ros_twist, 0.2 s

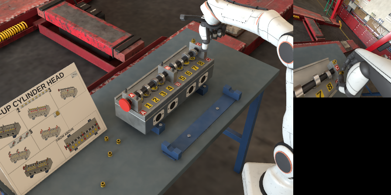R 326 -582 186, 0 0 -100, -12 -99 0, 7, tips 25 45 155, 26 83 156, 9 63 99, -14 59 88, -30 58 79. Base. Camera 478 805 1178, 5 -73 -68, -100 -7 0

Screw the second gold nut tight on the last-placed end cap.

twist: {linear: {x: 0.000, y: 0.000, z: 0.000}, angular: {x: 0.00, y: 0.00, z: 0.00}}
gripper: {position: 0.004}
thumb: {thumb_x: -0.048, thumb_y: 0.017, thumb_z: -0.001}
index: {index_x: 0.043, index_y: -0.016, index_z: 0.002}
middle: {middle_x: 0.000, middle_y: 0.000, middle_z: 0.000}
ring: {ring_x: 0.000, ring_y: 0.000, ring_z: 0.000}
little: {little_x: 0.000, little_y: 0.000, little_z: 0.000}
cmd_vel: {linear: {x: 0.000, y: 0.000}, angular: {z: 0.00}}
